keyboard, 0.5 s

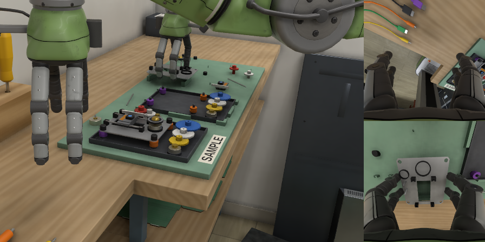R -3 329 1100, 0 100 0, -31 0 -95, 92, tips 18 -56 147, 18 53 147, -18 53 147, -18 -55 147. L -136 231 499, 0 100 0, -15 0 99, 126, tips 18 74 147, 18 -74 147, -18 -74 147, -18 74 147. Base. Camera 374, 2 40 92, 100 -6 0

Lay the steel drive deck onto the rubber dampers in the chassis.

R> d8 r17 s84 x15
